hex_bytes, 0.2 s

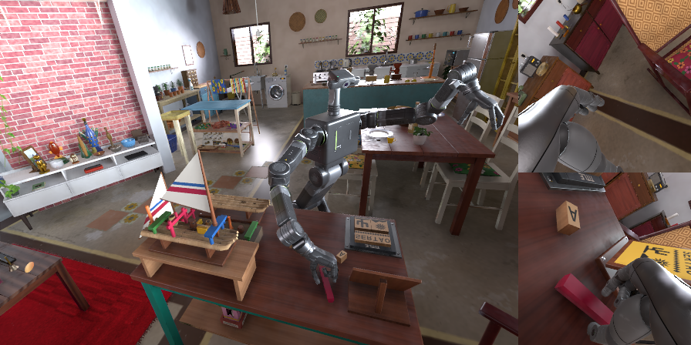R 164 744 594, 4 95 -29, 100 -5 0, 25, tips 15 18 125, 15 74 126, 6 43 74, -10 40 66, -22 39 60. L 878 368 996, 0 100 0, -57 0 82, 96, tips 15 12 123, 21 -106 124, 4 -106 125, -13 -107 122, -28 -104 102. Base. Camera 1710, -4 45 89, 100 10 0

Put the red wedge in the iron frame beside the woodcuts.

7FC80181E800800800C618068237FA7FA80880780080C7FE800800800800800800800800800800800800000800800800800800800800800800800800800800800800800800800
